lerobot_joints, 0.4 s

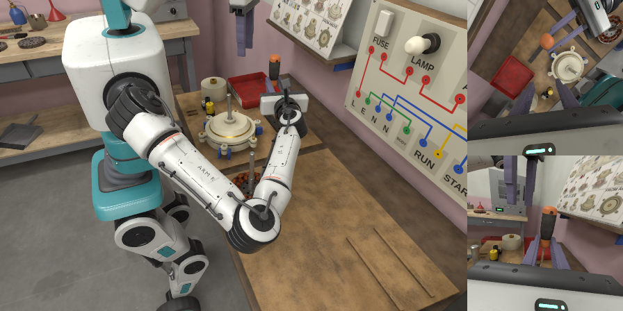R joints 45 53 -55 113 -46 26 -68, 475 -12 200, 27 96 -6, 96 -27 0, 27. L joints 120 23 -89 91 119 -102 29, 413 75 286, 0 -1 -100, -67 -74 0, 56. Torso joints 361. Base. Camera 68 -761 649, 25 70 -67, 94 -35 -2
{"right_j1.pos": 45.0, "right_j2.pos": 52.9, "right_j3.pos": -55.3, "right_j4.pos": 112.6, "right_j5.pos": -46.1, "right_j6.pos": 25.8, "right_j7.pos": -68.1, "right_grip.pos": 21, "left_j1.pos": 120.2, "left_j2.pos": 23.5, "left_j3.pos": -88.8, "left_j4.pos": 91.3, "left_j5.pos": 118.7, "left_j6.pos": -101.7, "left_j7.pos": 28.8, "left_grip.pos": 44, "t1.pos": 361.4, "forward.pos": 0.0, "left.pos": 0.0, "turn_left.pos": 0.0}

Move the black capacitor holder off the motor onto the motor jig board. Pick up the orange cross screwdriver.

{"right_j1.pos": 45.0, "right_j2.pos": 52.9, "right_j3.pos": -55.3, "right_j4.pos": 112.6, "right_j5.pos": -46.0, "right_j6.pos": 25.9, "right_j7.pos": -68.1, "right_grip.pos": 0, "left_j1.pos": 121.7, "left_j2.pos": 10.5, "left_j3.pos": -90.6, "left_j4.pos": 71.4, "left_j5.pos": 118.7, "left_j6.pos": -103.9, "left_j7.pos": 39.0, "left_grip.pos": 44, "t1.pos": 361.4, "forward.pos": -0.1, "left.pos": 0.0, "turn_left.pos": 0.0}
